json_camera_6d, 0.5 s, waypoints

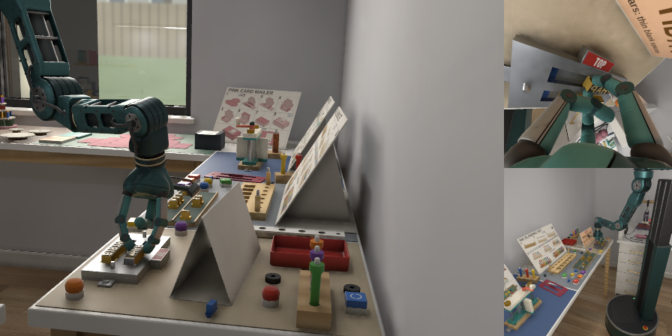R -211 145 946, -8 97 -23, -10 -24 -97, 26, tips 0 30 107, 14 8 155, -15 9 155. Base. Camera 372, 4 -98 -20
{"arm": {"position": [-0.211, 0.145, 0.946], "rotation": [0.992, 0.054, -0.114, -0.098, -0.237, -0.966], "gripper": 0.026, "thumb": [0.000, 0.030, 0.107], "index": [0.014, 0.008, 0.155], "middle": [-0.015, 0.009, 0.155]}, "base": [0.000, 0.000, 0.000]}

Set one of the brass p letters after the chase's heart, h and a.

{"arm": {"position": [-0.211, 0.146, 0.946], "rotation": [0.992, 0.054, -0.114, -0.098, -0.237, -0.967], "gripper": 0.034, "thumb": [0.000, 0.030, 0.106], "index": [0.019, 0.011, 0.155], "middle": [-0.023, 0.013, 0.155]}, "base": [0.000, 0.000, 0.000]}
